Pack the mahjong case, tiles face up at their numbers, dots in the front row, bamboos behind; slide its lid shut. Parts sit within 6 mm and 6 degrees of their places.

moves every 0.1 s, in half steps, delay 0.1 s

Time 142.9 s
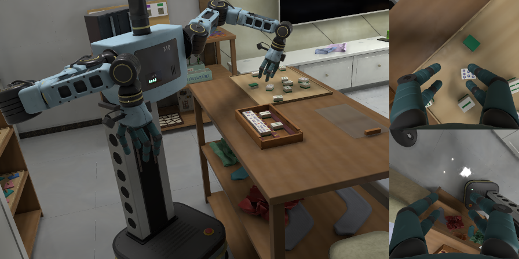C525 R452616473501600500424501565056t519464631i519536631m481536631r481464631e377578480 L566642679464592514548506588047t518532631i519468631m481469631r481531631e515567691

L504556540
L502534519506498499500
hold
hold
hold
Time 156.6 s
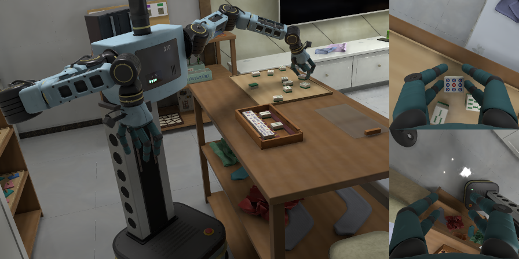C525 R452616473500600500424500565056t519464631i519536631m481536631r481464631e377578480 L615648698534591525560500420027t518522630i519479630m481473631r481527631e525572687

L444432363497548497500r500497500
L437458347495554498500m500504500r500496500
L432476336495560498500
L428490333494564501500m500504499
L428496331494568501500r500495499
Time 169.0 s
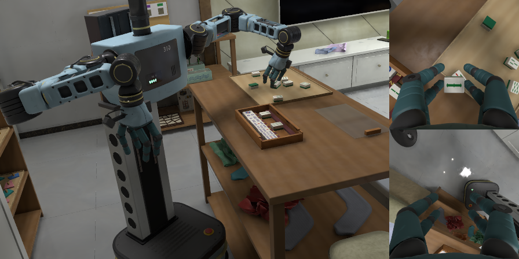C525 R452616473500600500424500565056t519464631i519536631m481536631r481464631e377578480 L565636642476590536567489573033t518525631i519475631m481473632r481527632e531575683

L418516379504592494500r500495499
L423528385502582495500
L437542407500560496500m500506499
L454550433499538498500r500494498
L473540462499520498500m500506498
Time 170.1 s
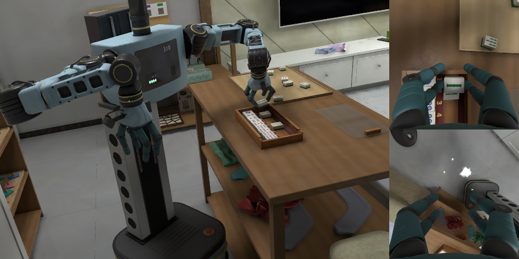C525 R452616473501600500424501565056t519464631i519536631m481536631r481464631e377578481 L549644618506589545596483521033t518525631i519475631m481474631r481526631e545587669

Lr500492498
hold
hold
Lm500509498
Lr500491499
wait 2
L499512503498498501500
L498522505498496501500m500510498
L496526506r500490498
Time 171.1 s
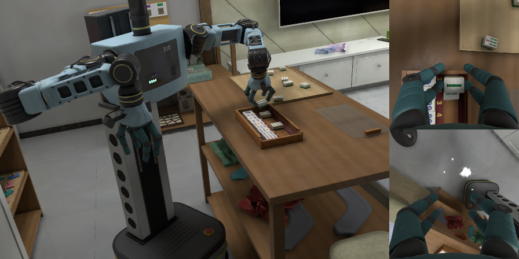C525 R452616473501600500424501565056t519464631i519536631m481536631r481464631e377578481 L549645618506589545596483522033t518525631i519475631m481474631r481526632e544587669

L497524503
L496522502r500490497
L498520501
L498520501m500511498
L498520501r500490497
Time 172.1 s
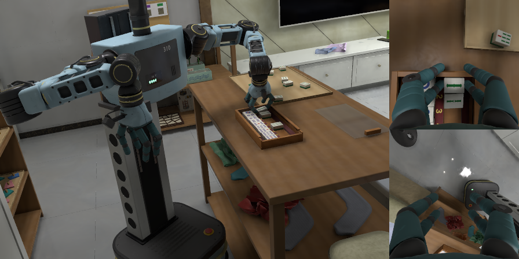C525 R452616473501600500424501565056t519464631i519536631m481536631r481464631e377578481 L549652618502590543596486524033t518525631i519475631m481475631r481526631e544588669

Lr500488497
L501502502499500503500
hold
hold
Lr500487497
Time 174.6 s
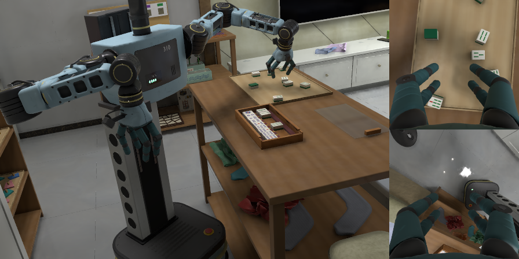C525 R452616473501600500424501565056t519464631i519536631m481536631r481464631e377578481 L581636676488591540595499531055t518535631i519464631m481465631r481536631e521570689

L566556624
L547570591502498499500
L529570557
L513552529
L506532513
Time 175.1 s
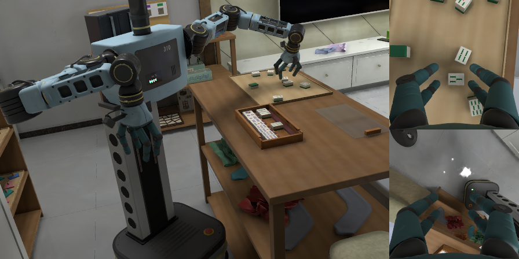C525 R452616473501600500424501565056t519464631i519536631m481536631r481464631e377578481 L592647695486591539594501533055t518535631i519464631m481465631r481536631e527573686

hold
hold
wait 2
L497498499
hold
hold
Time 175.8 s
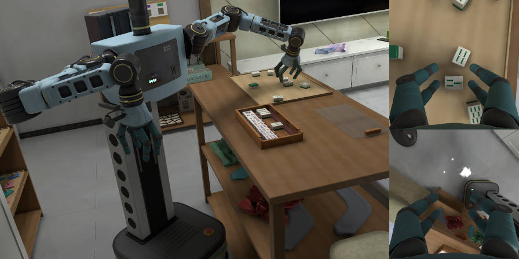C525 R452616473501600500424501565056t519464631i519536631m481536631r481464631e377578481 L592650696487591540595500532055t518535631i519464631m481465631r481536631e528574685

hold
hold
hold
L497498499
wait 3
L497510499501500502500t500498500i500503500m500503500r500497500
L496520500t500494499i500509499m500509499r500491499
L496526500t500498500i500503500m500503500r500497500
L497522499t500495499i500508499m500508499r500492499
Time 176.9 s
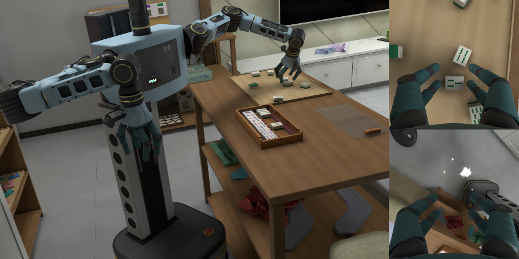C525 R452616473501600500424501565056t519464631i519536631m481536631r481464631e377578480 L592651696486590540595500532047t518532631i519469631m481469631r481532631e529574684

Lt500501500i500498500m500498500r500502500
L497506499
Lr500503501
hold
hold
L498500501t500495500i500505500m500505500r500495500
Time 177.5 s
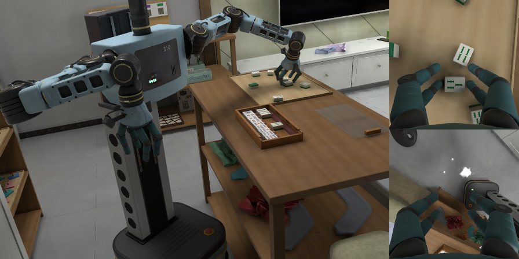C525 R452616473501600500424501565056t519464631i519536631m481536631r481464631e377578481 L592654696486590540595500532048t518532631i519468631m481468631r481532631e530575684

L499500503499500498500
Lr500495500
Lt500496500i500504500m500504500r500496500
Li500504500m500504500r500495499
L497492499t500495499i500509498m500509498r500490498
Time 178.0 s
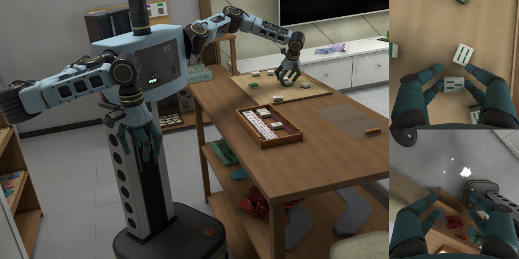C525 R452616473501600500424501565056t519464631i519536631m481536631r481464631e377578481 L592654696486591540595500532037t518527631i519473631m481473631r481527631e529575684

L496468495t500493498i500512497m500513497r500486496
L491440484500502500500
L479412455499502498500
L463402418500504496500t500504502i500492502m500502500r500499500e461476521
L446414379501504493500e463484520
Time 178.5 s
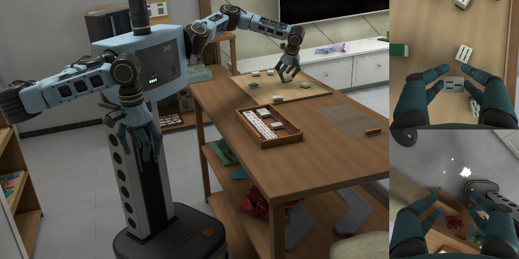C525 R452616473500600500424500565056t519464631i519536631m481536631r481464631e377578480 L591646692487591540595499532018t518520629i519485628m481474631r481525631e527573685

L435436352503504492500i500491503m500502501r500499501
L427462335503504492500m500503500
L424482326503506492500m500504500r500497500
L422492322501506493500
L421498321501506493500r500496499
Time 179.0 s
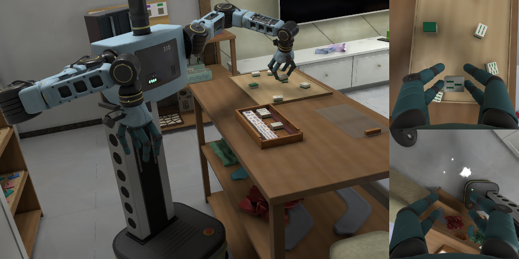C525 R452616473500600500424500565056t519464631i519536631m481536631r481464631e377578480 L579636664494590543596493528033t518524631i519475631m481473632r481527632e523570688

L419498321501506491500m500504499
L419500321501506491500m500505499r500495499
L419502321501506491500
L420506323501504493500
L424514326501504493500m500506499r500495499e602566376
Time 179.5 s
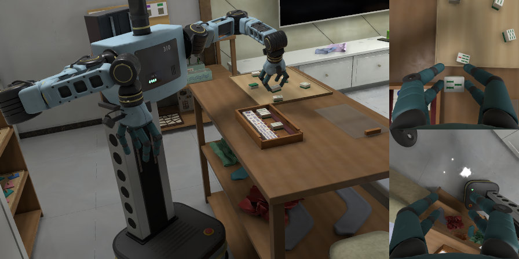C525 R452616473500600500424501565056t519464631i519536631m481536631r481464631e377578480 L564636630502590544596486524033t518524631i519475631m481474632r481527632e536578679

L429524339499504494500e590548364
L442538370r500494498e567532378
L459548409m500506498
L474542448r500493498
L485528476500500500500m500507498
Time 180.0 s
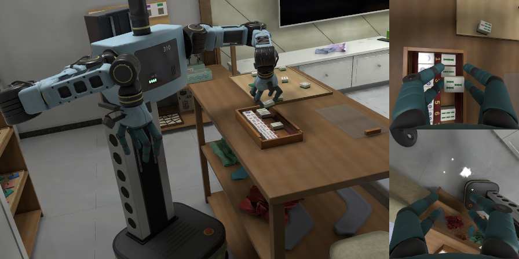C525 R452616473501600500424501565056t519464631i519536631m481536631r481464631e377578481 L553642604506589545596483522033t518524631i519475631m481474631r481526631e551588657

hold
hold
L497500499r500493498
Lr500492498
Lm500508498
hold
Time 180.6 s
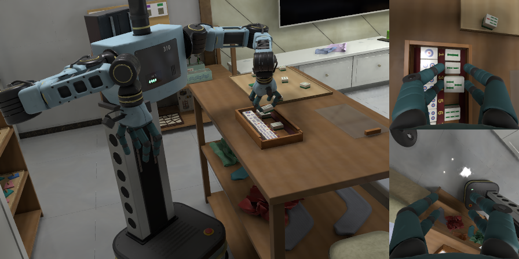C525 R452616473501600500424500565056t519464631i519536631m481536631r481464631e377578481 L552644601506589545596483522033t518524631i519475631m481474631r481526631e553589653

hold
Lr500491498
Lm500509498
L501500502
hold
hold
Lr500490498
L499498503m500510498
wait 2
L501510502r500490498
L501524502m500511498
L501534502500498500500r500489498
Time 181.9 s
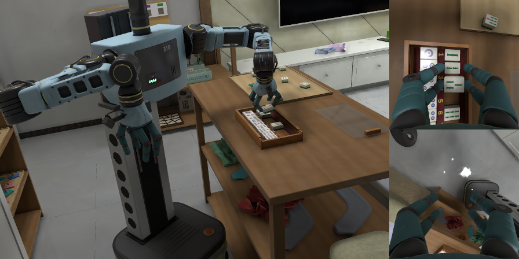C525 R452616473501600500424501565056t519464631i519536631m481536631r481464631e377578481 L552644602506589545596483522033t518524631i519475631m481474631r481526631e553589653

L501536502
L499532503
L497528503m500511497
L496518506497500503500
L496512510496500506500m500512497r500488498
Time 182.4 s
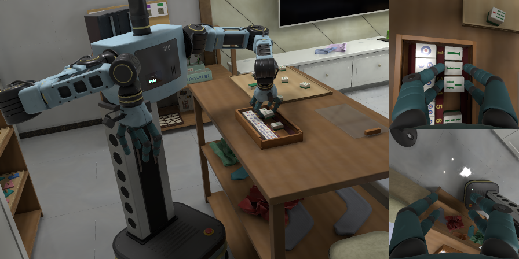C525 R452616473501600500424501565056t519464631i519536631m481536631r481464631e377578481 L552651602505589545596483522033t518524631i519475631m481474632r481526631e552591653

L497508512496500510500r500488497
L500506515497500512500
hold
L501502506499500507500
L500502504499500503500
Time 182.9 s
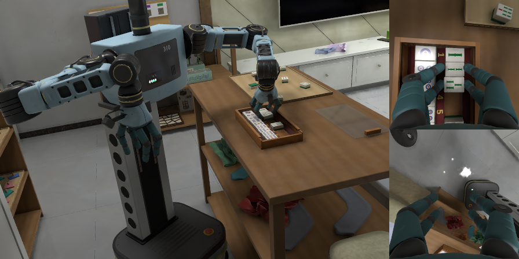C525 R452616473501600500424501565056t519464631i519536631m481536631r481464631e377578481 L552653604500590543597489523033t518524631i519475631m481474631r481526632e551591655

Lm500512496r500487496
hold
hold
L499498503t500512500i500489500m500500498r500500498
L497496503t500513500i500488500m500498499r500502498
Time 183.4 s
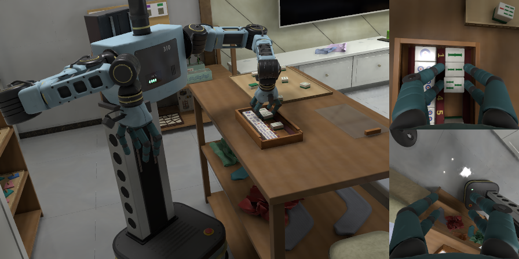C525 R452616473501600500424500565056t519464631i519536631m481536631r481464631e377578481 L552653604499590543597490523033t518525631i519475631m481474631r481525631e551591656

L496486502m500496499r500504499
L494474502m500495500r500505500
L501456513m500493501r500507501
L509442531498496496500m500493501r500507501
L526438567495488489500r500506501
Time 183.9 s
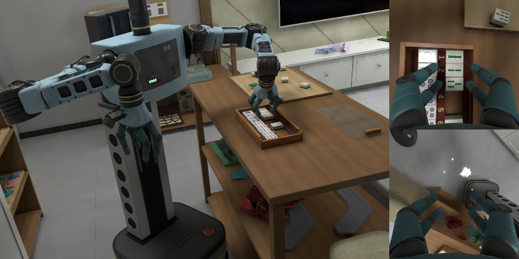C525 R452616473501600500424500565056t519464631i519536631m481536631r481464631e377578481 L552649605499591543597490523057t518537631i519464631m481468630r481532631e551590657

L545442605490478481500
L558456636486468471500m500498500
L565468657481460465500
L569478666477454462500e354440627
L570484670474450459500e342448609
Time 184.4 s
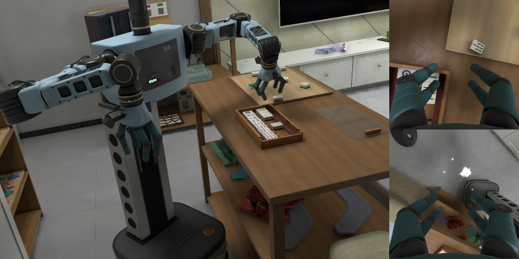C525 R452616473501600500424500565056t519464631i519536631m481536631r481464631e377578481 L562640626506594535589479541057t518537631i519463631m481464631r481536631e539580676

L571488672471446458500e338460589
L569490673467442458500e340470568
L568490675465442458500e357484546
L567488676462440462500e373496533
L567488678461442465500e398514522
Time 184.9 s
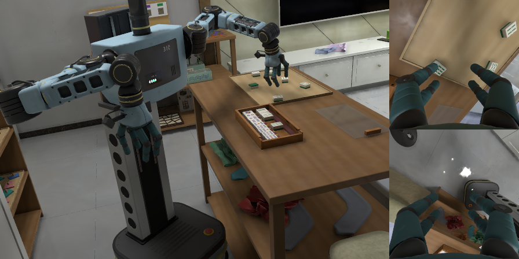C525 R452616473501600500424500565056t519464631i519536631m481536631r481464631e377578480 L576638657521596519561472574057t518537631i519463631m481463631r481536631e509572694

L565490679457442466500e421524514
L565500679459446470500e447536509
L563512678460448473500e478544505
L560532666462454477500
L554552647466460482500
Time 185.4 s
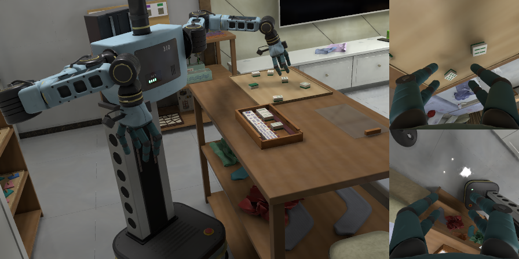C525 R452616473501600500424501565056t519464631i519536631m481536631r481464631e377578480 L589637690535594503526487596057t518537631i519463631m481463631r481536631e495576697

L540568609475470487500
L525572570485480491500
L513554536
hold
hold
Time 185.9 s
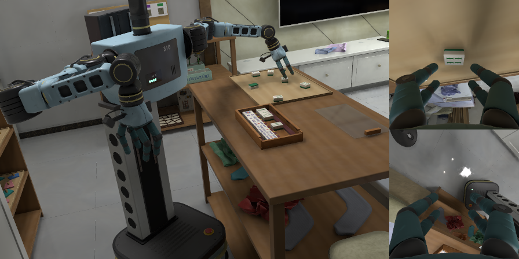C525 R452616473501600500424501565056t519464631i519536631m481536631r481464631e377578480 L596649708542591496509500600057t518537631i519463631m481463631r481536631e499584697

L500504500
hold
hold
hold
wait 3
L499498498
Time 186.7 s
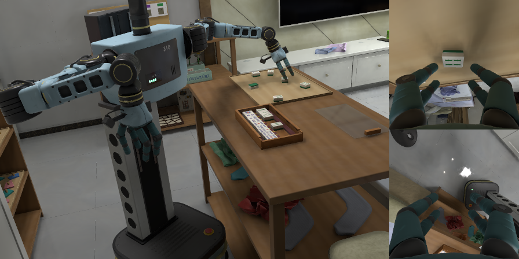C525 R452616473501600500424501565056t519464631i519536631m481536631r481464631e377578480 L596650708542591496509500600057t518537631i519463631m481463631r481536631e499585696

hold
hold
L497498499
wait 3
L497508499t500495500i500504500m500504500r500496500
L497518497t500496500i500505500m500506500r500495500
L497524497t500496500i500504500m500504500r500496500
L497520497t500497500i500505499m500505500r500495499
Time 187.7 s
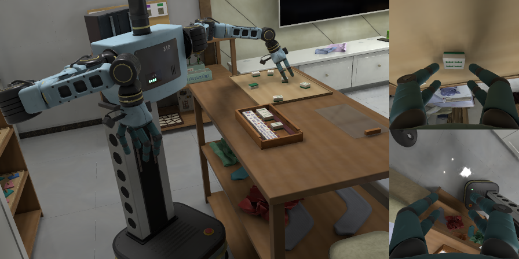C525 R452616473501600500424501565056t519464631i519536631m481536631r481464631e377578480 L596651707542591496509500600051t518534631i519466631m481467631r481533631e499585696

L497514499t500499500i500501500m500500501r500499500
hold
Lm500499500r500501500
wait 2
L499500498499502498500t500495500i500505500m500505500r500495500
hold
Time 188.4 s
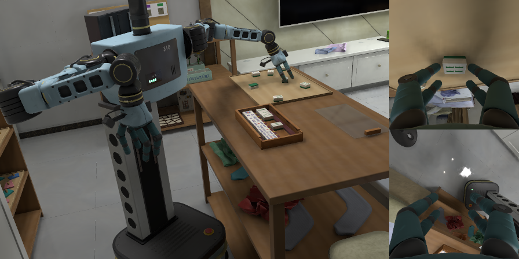C525 R452616473501600500424501565056t519464631i519536631m481536631r481464631e377578480 L596654707542591496509500600048t518532631i519468631m481468631r481532631e500586696

Lt500495500i500505500m500505500
L498500501t500499500i500502500m500501500r500499500
Lt500496499i500507499m500507499r500494499
L498494501t500492498i500512497m500512497r500488497
L496470495500498500500t500490497i500515496m500514496r500486496
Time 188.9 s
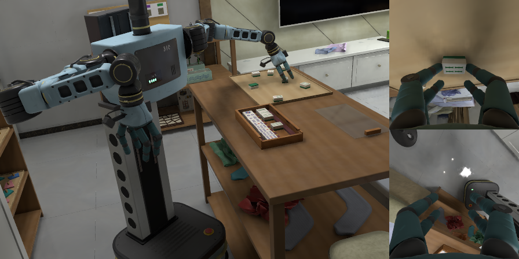C525 R452616473501600500424501565056t519464631i519536631m481536631r481464631e377578480 L596654707543590496510500600038t518527631i519473631m481473631r481527631e499586696

L494440485498494501500t500491498i500513496m500510497
L485414459498480501500t500491498i500514496m500506498r500493498
L473402427496466500500t500492499i500512497m500501500r500499500e459460507
L460414391496448500500t500494499i500510497m500498501r500502501e456458504
L451434364493438499500t500495499i500508498m500495502r500505502
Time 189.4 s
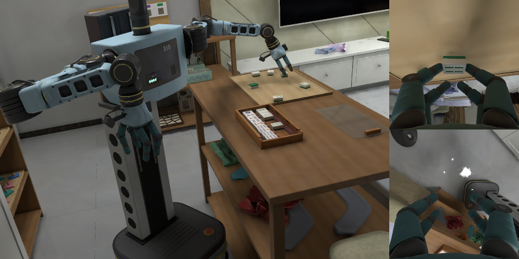C525 R452616473500600500424501565056t519464631i519536631m481536631r481464631e377578480 L594644703542591498502501600035t518526630i519474631m481486628r481513627e496581697

L446460347493428499500t500496499i500506499m500494502r500506502
L442480340492422497500t500497500i500505499m500494502r500506502e506474498
L441492336492416497500i500504500m500495502r500505502e536488498
L439498337491414495500t500497500r500504501e563502495
L437498338491412495500m500498500e595508488
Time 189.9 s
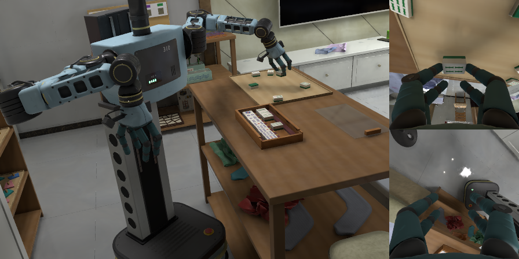C525 R452616473501600500424501565056t519464631i519536631m481536631r481464631e377578480 L584636675540591514457505590036t518526631i519474631m481480630r481520630e493575697

L438498339492410492500t500498500i500504499m500498500e626516474
L435498338492410492500r500501500
L436498336494410492500r500501500
L436498334497412493500i500503499m500499500
L435498332497414493500
